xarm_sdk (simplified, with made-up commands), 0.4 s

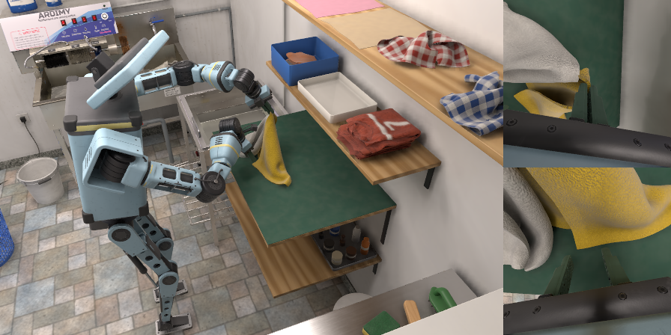R 529 -2 955, 39 7 -92, 27 -96 4, 45. L 661 87 1110, 53 -2 -85, 80 -32 51, 3. Base. Camera 154 -1411 2092, 20 75 -64, 95 -30 -5
right.set_servo_cartesian([529.3, -1.6, 954.7, 177.5, -23.3, 16.8])
right.set_gripper_position(347)
left.set_servo_cartesian([661.3, 87.3, 1110.3, 148.9, -9.0, 73.5])
left.set_gripper_position(20)
base.move(0.0, 0.0, 0.0)

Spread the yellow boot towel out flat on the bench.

right.set_servo_cartesian([555.4, 11.0, 926.0, 177.6, -19.2, 13.9])
right.set_gripper_position(377)
left.set_servo_cartesian([661.2, 87.2, 1110.6, 148.7, -9.0, 73.5])
left.set_gripper_position(0)
